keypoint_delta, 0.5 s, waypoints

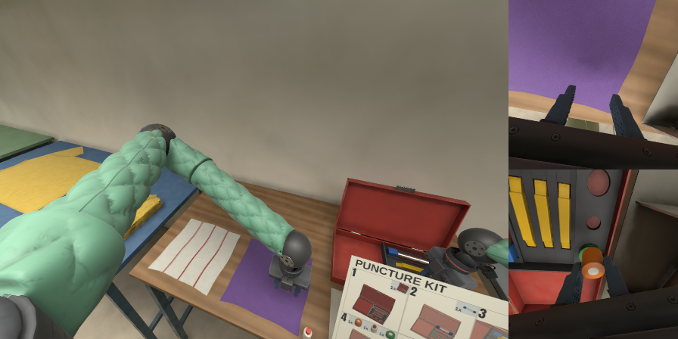R 542 658 314, -24 97 -1, -2 -1 -100, 31. L 101 664 308, 0 100 1, 93 0 -36, 52. Base. Camera 756, 0 56 83, 100 0 0

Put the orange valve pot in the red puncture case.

R585521470492499462500500523 L500500500500500500500501500 B500500500
